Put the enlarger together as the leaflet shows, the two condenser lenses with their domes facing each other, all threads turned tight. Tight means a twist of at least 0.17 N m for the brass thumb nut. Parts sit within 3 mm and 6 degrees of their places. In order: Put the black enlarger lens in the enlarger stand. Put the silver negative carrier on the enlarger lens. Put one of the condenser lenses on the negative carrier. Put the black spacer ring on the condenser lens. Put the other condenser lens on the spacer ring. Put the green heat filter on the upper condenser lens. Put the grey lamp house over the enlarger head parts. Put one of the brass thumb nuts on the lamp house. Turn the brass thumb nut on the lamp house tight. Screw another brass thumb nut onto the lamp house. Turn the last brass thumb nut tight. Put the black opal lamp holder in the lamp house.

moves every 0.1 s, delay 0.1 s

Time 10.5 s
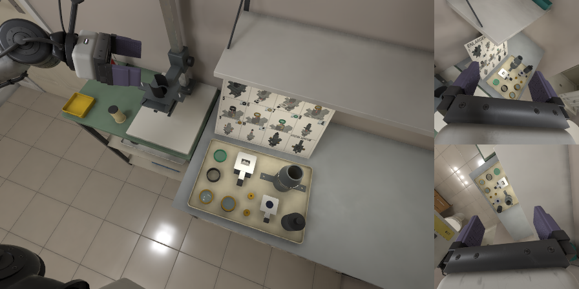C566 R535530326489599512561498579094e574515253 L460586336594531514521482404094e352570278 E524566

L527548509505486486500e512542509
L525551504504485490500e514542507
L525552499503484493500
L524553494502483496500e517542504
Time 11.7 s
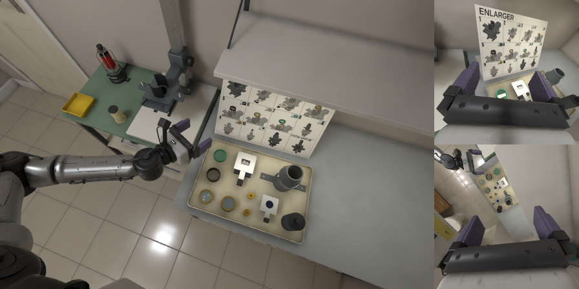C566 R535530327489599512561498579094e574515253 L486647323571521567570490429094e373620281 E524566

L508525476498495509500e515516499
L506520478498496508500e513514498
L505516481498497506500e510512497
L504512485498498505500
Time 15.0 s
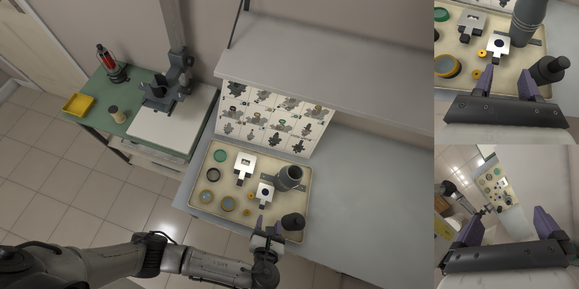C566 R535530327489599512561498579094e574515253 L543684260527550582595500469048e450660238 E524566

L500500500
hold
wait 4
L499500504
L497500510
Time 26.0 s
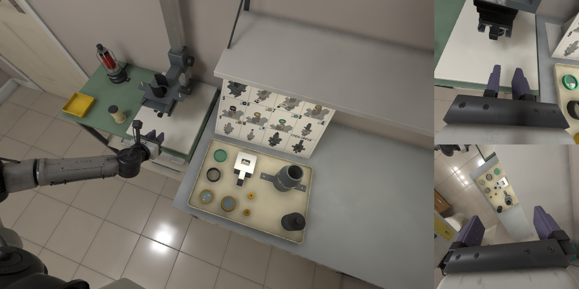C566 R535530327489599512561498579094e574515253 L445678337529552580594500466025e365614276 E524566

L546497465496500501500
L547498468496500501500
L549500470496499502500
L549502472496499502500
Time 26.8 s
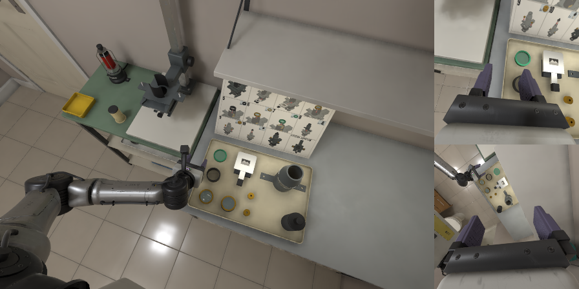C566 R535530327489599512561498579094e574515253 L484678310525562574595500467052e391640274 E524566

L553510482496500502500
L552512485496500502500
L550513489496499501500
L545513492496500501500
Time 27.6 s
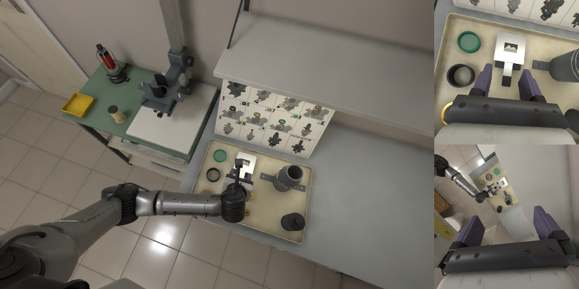C566 R535530326489599512561498579094e574515253 L522687300522570568595500469052e430654270 E524566

hold
hold
hold
hold
L500505500500500500488
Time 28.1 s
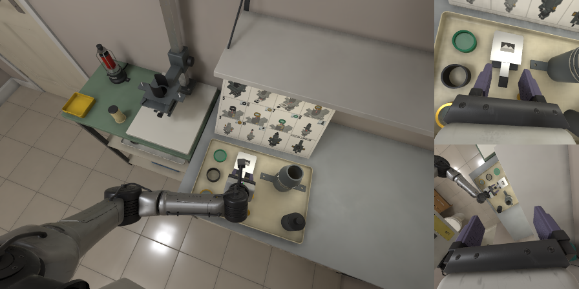C566 R535530327489599512561498579094e574515253 L523687300522570567595500469052e431654270 E524566

L500510500
L499516500
L499519500
L500519499
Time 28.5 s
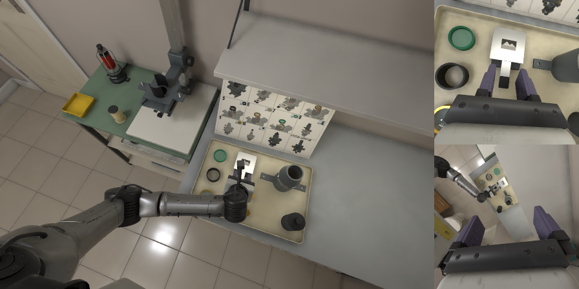C566 R535530327489599512561498579094e574515253 L523692300522571567595500469040e431654269 E524566

L501517499
L500514500
L499512500
hold
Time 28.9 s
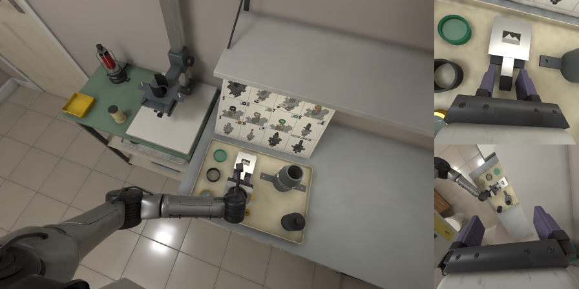C566 R535530327489599512561498579094e574515253 L523699300522570567595500469040e432655268 E524566

hold
hold
L500500500500500500460
hold
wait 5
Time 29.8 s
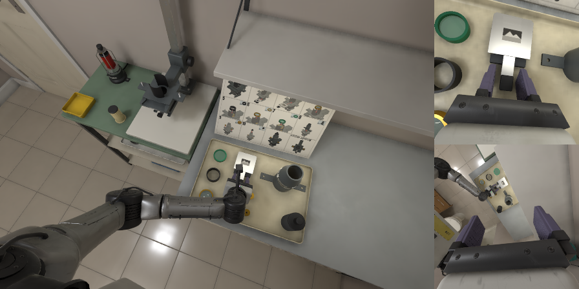C566 R535530327489599512561498579094e574515253 L523700300522570567595500469040e432655267 E524566

hold
hold
hold
hold
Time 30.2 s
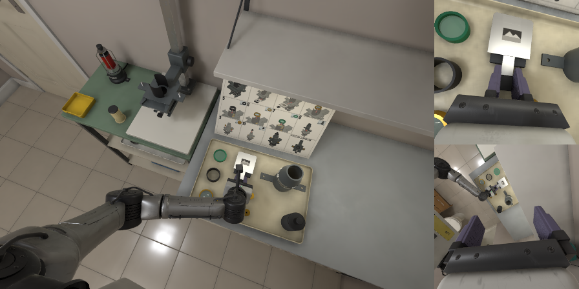C566 R535530327489599512561498579094e574515253 L523700300522570567595500469022e432655267 E524566

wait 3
L500494501
L499486501
L495475502500500500500
L487468503
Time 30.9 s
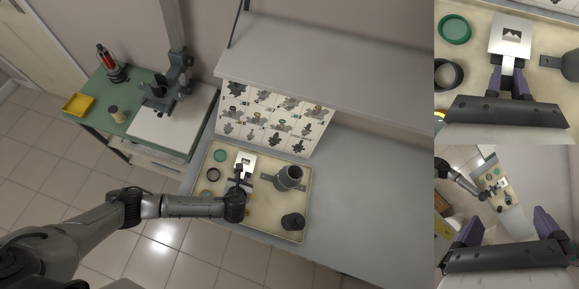C566 R535530327489599512561498579094e574515253 L523697300522571567595500469022e432654268 E524566

L472468507
L459473510
L451479512
L449482511
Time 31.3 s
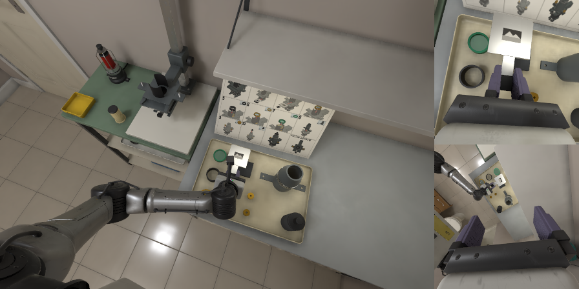C566 R535530327489599512561498579094e574515253 L512685303522571567595500469022e420652272 E524566

L449483512500501500500
L449483512
L449484512
L449484511
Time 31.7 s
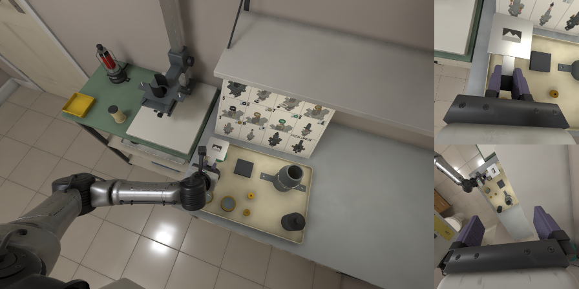C566 R535530327489599512561498579094e574515253 L491677308523571567595500467022e398643275 E524566

L449483512
L449483512
L449483512501501500500
L449483512
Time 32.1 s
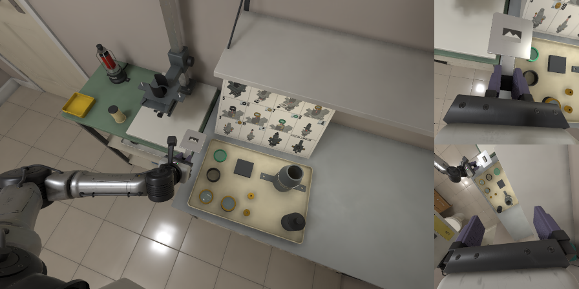C566 R535530327489599512561498579094e574515253 L469670312523571566595500468022e377628277 E524566

L449483512
L450484511
L449483512
L450484513
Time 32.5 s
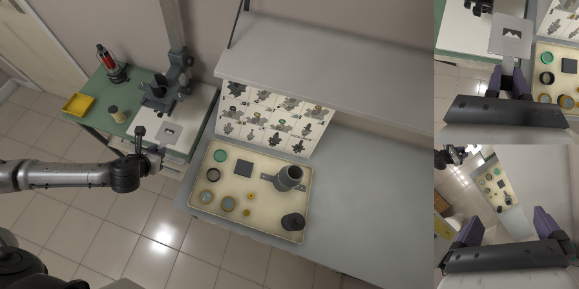C566 R535530326489599512561498579094e574515253 L447663317524571567594500467022e360605276 E524566

L459487518
L472492522
L487496521
L497499517
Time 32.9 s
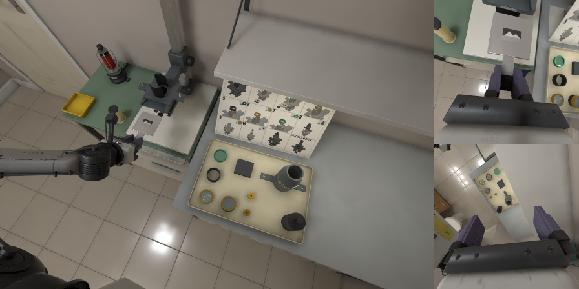C566 R535530327489599512561498579094e574515253 L430658324524571566594500466022e352583275 E524566

L502501509
hold
L500500500501501500500
hold
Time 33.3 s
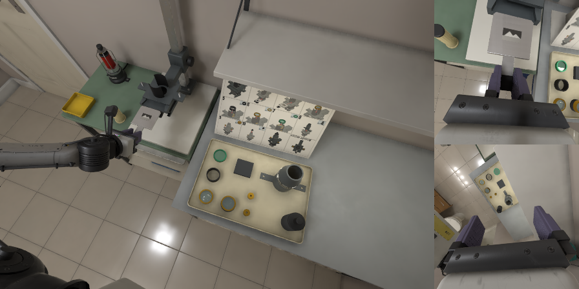C566 R535530326489599512561498579094e574515253 L430658329524571567594500467022e352583276 E524566

L499500500500500500500
hold
hold
hold
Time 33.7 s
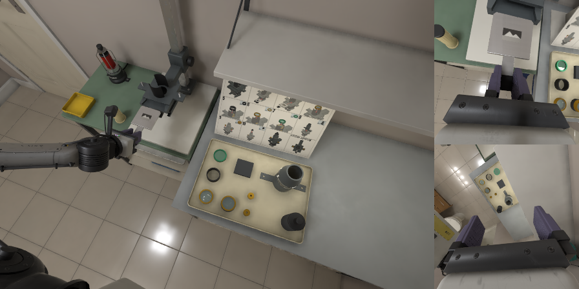C566 R535530327489599512561498579094e574515253 L429658329524571567594500466022e352583276 E524566

L502500505
L504500510
L505501512
L505501511
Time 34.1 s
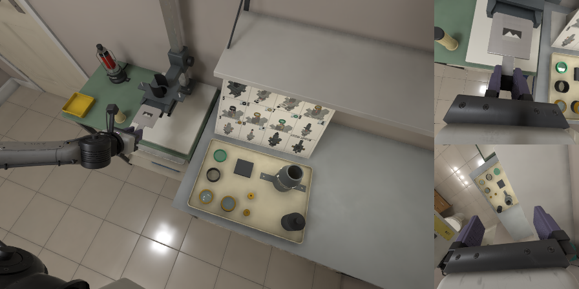C566 R535530327489599512561498579094e574515253 L430658332524571567594500466022e353584276 E524566

L504502509
L504503509
L504502509
L504500511
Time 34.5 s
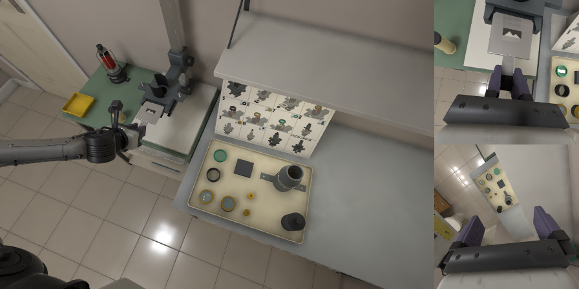C566 R535530326489599512561498579094e574515253 L432660336524571567594500466022e354588277 E524566

L504499512
L505499514
L506499517
L507499520
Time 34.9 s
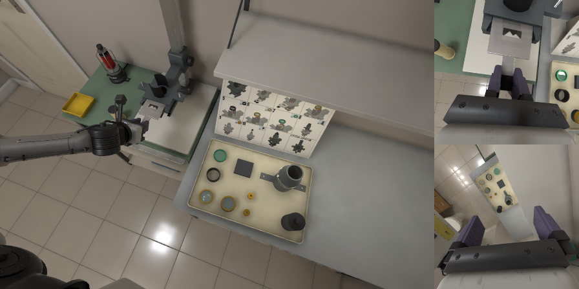C566 R535530327489599512561498579094e574515253 L434660341524571566594500466022e356592278 E524566

L508499522
L508499523
L508499523
L508499522
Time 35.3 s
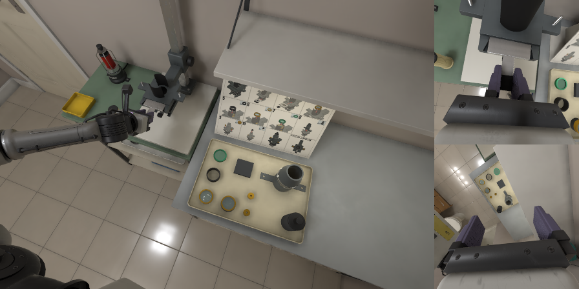C566 R535530327489599512561498579094e574515253 L438659351524571566594500466022e360597282 E524566

L506500517
L504500512
L502500507
L502499505
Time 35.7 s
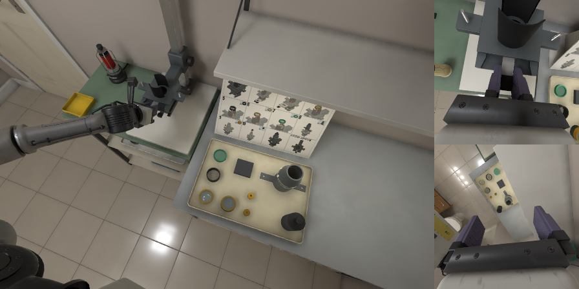C566 R535530326489599512561498579094e574515253 L440659357524571567594500466022e363600285 E524566

hold
hold
hold
L500500501500500500512
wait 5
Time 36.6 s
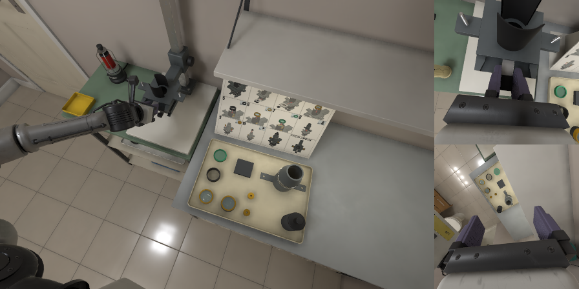C566 R535530326489599512561498579094e574515253 L440659358524571566594500466022e364601285 E524566

hold
hold
hold
hold
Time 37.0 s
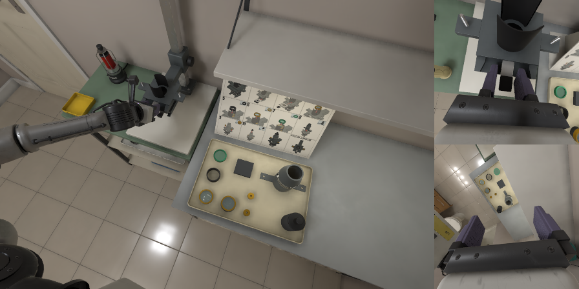C566 R535530326489599512561498579094e574515253 L440659358524571566594500466034e364601285 E524566

L499499497
L497496492
L495492485
L493487478
L497483470500499500540
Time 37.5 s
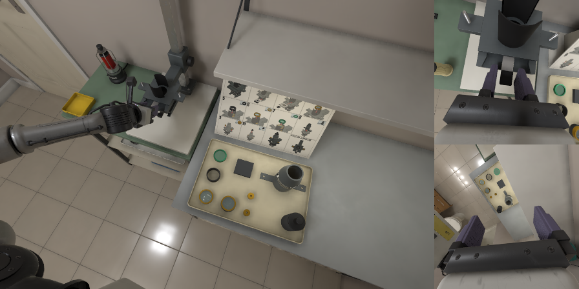C566 R535530327489599512561498579094e574515253 L439658355524571567594500466034e362599284 E524566

L506479464501498500500
L518482460502498500500
L527489459502498499500
L533498459502497499500
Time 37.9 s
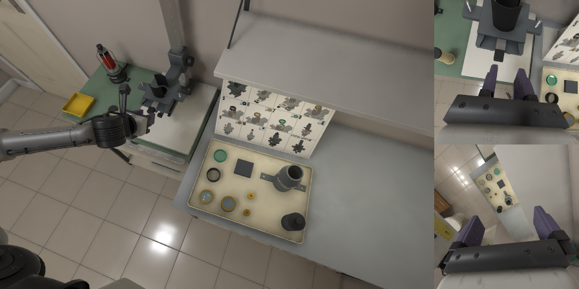C566 R535530327489599512561498579094e574515253 L441650341522570568595501468037e358593281 E524566

L534505460502497499500
L533511460502497499500
L531515461502497500500
L531518461502497500500
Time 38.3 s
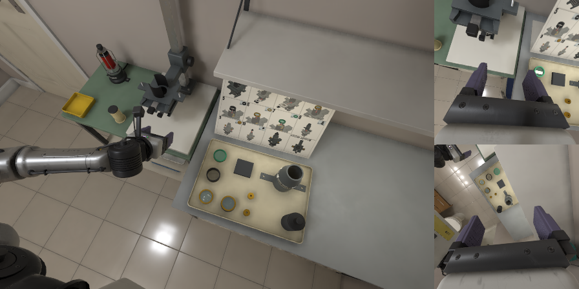C566 R535530327489599512561498579094e574515253 L455651323521567571596500472073e365608281 E524566

L531520462502497499500
L530522463502497499500
L529525464502498500500
L528528465502498500500
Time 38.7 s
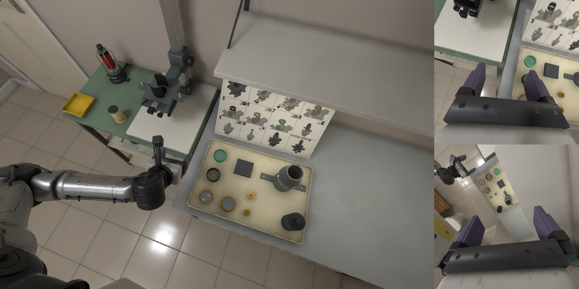C566 R535530326489599512561498579094e574515253 L468659307518565574597500476074e378629276 E524566

L527530466502498499500
L526532467502498499500
L525534469502498500500
L522534472502498500500
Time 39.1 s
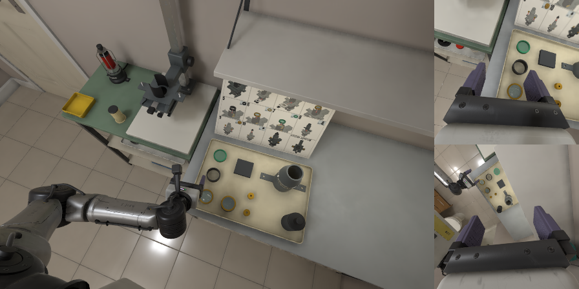C566 R535530327489599512561498579094e574515253 L479672293516562577598500479074e390644266 E524566

L518531476501498500500
L514525482
L509517488500499499500
L505510494
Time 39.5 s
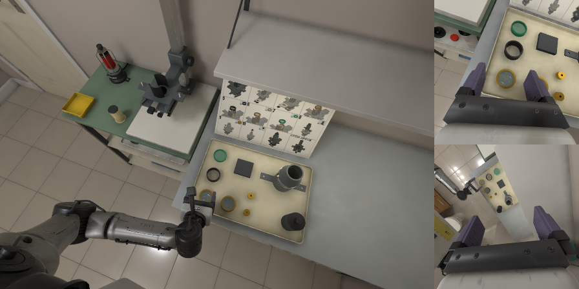C566 R535530326489599512561498579094e574515253 L487684282514561578598501482074e400652257 E524566

L502505498500500500500
hold
hold
hold
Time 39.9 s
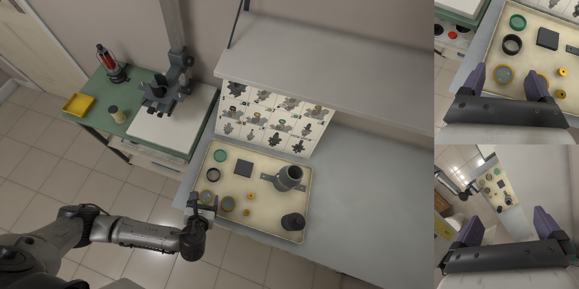C566 R535530326489599512561498579094e574515253 L489687281514560579598500483074e402653256 E524566

hold
L500503504500500500496
L501507508
L501513512
L502517512
